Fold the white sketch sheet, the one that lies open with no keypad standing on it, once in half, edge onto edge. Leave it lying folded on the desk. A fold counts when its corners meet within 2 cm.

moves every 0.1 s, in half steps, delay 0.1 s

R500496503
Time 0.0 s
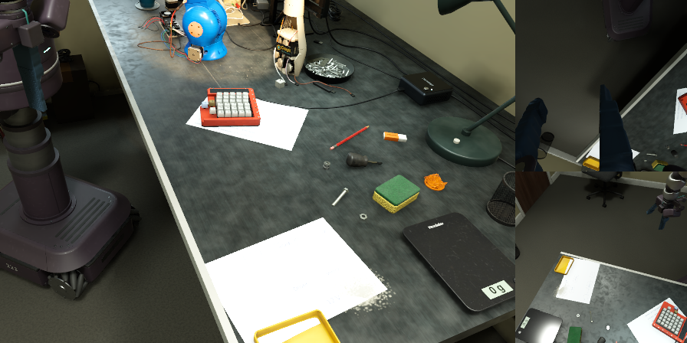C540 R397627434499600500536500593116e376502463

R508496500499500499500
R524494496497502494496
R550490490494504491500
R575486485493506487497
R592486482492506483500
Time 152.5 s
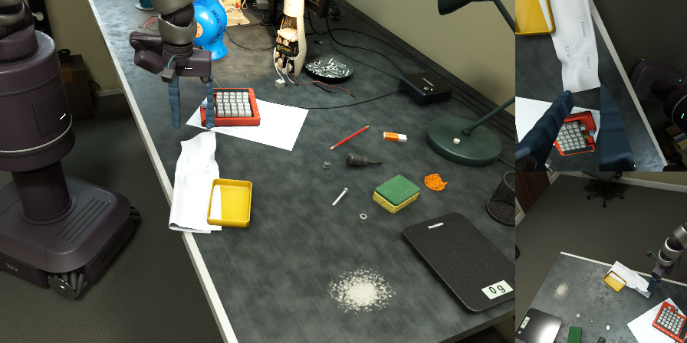C540 R461659475498600500400498492062e417551497

hold
hold
R499498501
hold
R497492506500514500500
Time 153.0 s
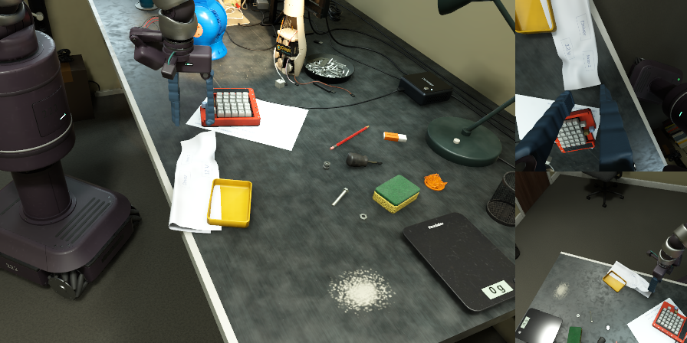C540 R461658476498600500400498492062e416550498

R499488510500532503504
R501484518500556503500
R505484525501578501503
R510480527501590501500
R517482526503594503503
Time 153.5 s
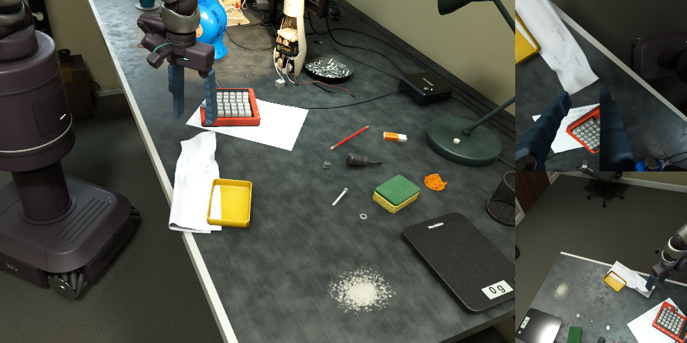C540 R461655480496600501409496541068e417549500

R522484523504596501500
R524488521504598501504
R527492519504594501500
R532496513503594500500
R538498505503598500500
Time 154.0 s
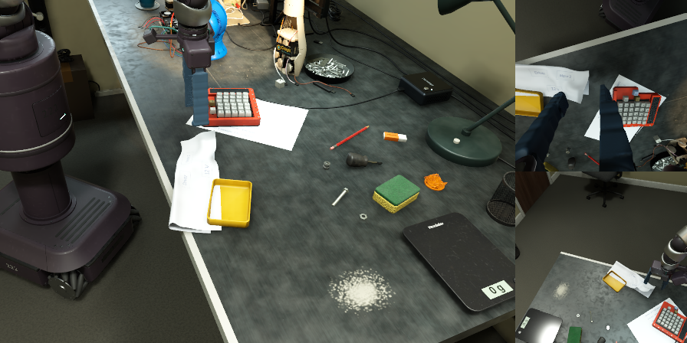C540 R468652486498600506477494597075e420549502

R537500497504598499506
R535500493503594497500
R535494488503596497503
R534494480503594497500
R530498473501594496500
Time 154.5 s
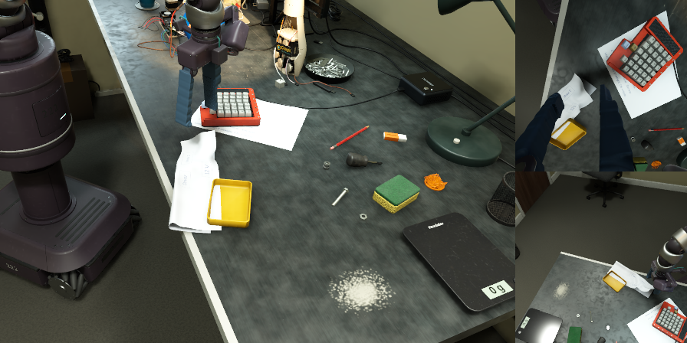C540 R479652484505600507564492577084e424553500

R523500469500594497500
R517498469500584497503
R510496476500562497500
R504496484500540497500
R501496493499518499500
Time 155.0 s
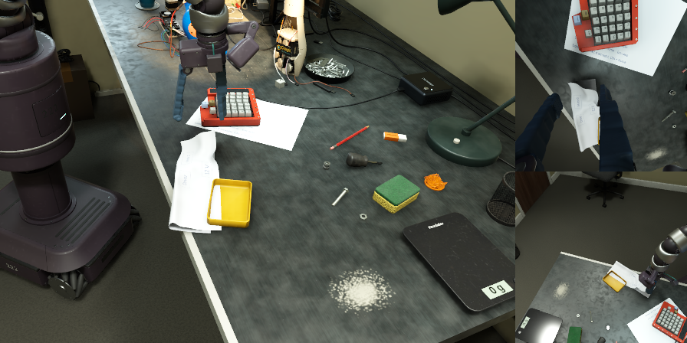C540 R484652476510600502599490513087e426556498

hold
hold
hold
R490500487500500500487
R480506472500500503460
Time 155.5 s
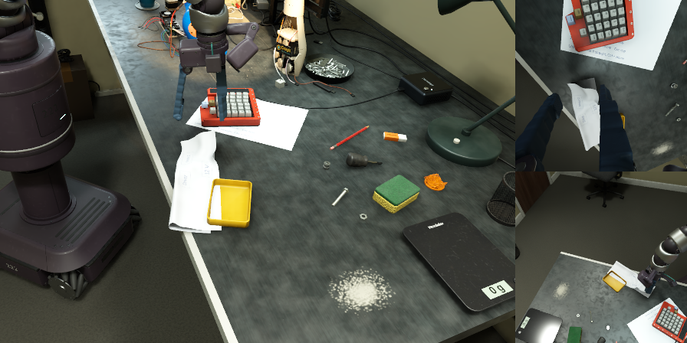C540 R484653475510599501599490508083e426556498

R471512453500500506463
R465516442500500508460
R468520442499500507500
R475530452499500504492
R483540469
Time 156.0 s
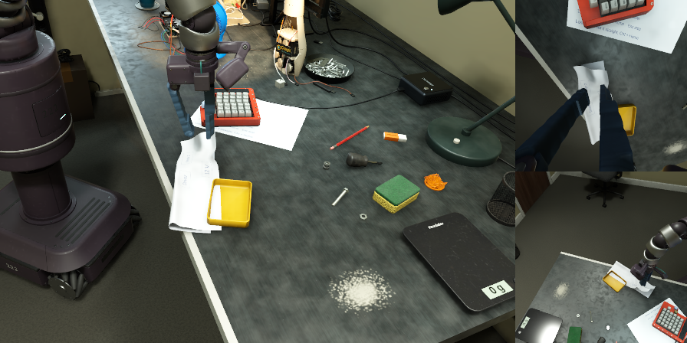C540 R477659461505600501600495509023e425561488

R493546482
R500540494499500501500
R504532499
R510522501
R513514504
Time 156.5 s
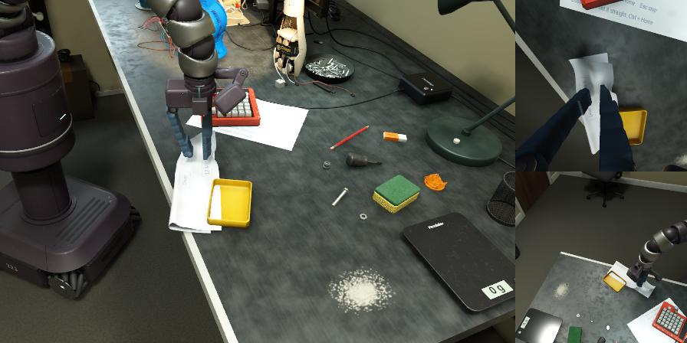C540 R477669458503600501600497509023e427568486

R510510504
R507506504
hold
hold
hold
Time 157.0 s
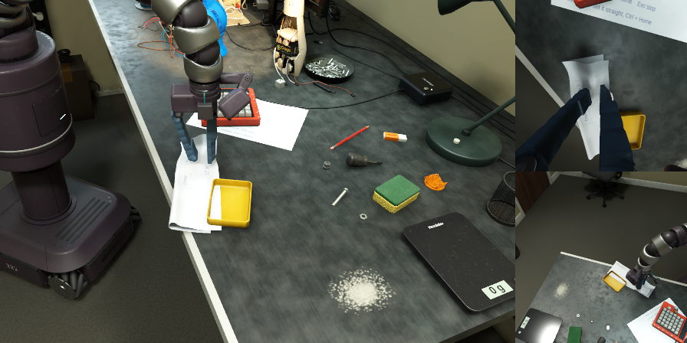C540 R479671458503600501600497509023e430571486

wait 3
R501500501
R507504501
R511506503
R511506503
R511506503
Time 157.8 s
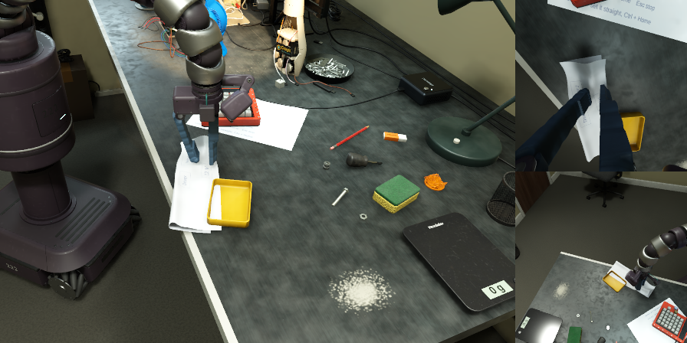C540 R480673459503600501600497509023e431573486

R508508503
R506506503
R503504503
hold
hold
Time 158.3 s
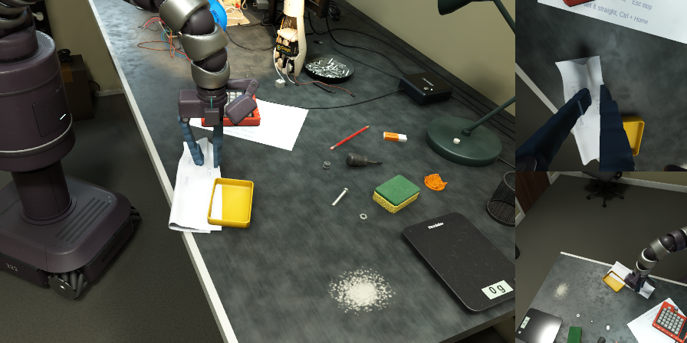C540 R483675459503600501600497508023e433575486

hold
hold
R499494501
R499488501
R499480501
R497472503
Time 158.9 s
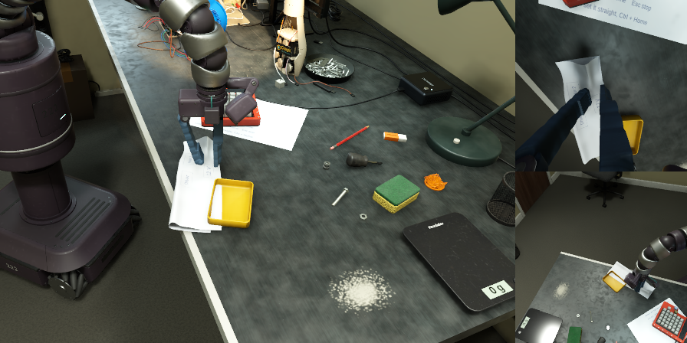C540 R483674459503600501600497509023e432575486

R497462506
R497454508
R496458510
R494470506
R496486504
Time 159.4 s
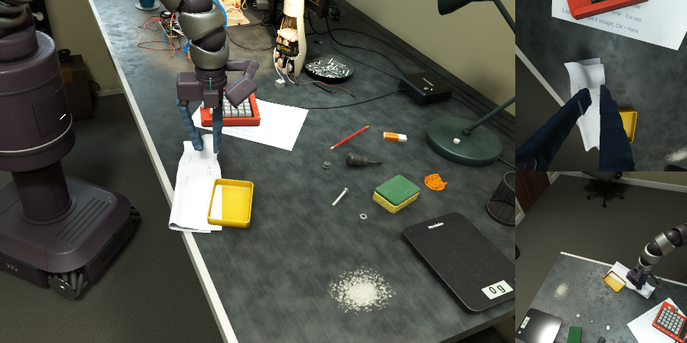C540 R482664461504600500600496509023e430569488

hold
R499498501
hold
R497498500
R493504499
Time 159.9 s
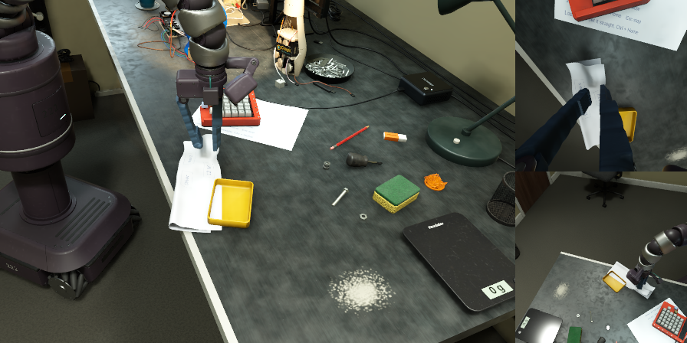C540 R482664461503600501600496508023e430568488

R489510494
R486518491
R489524494
R499524496
R507522499
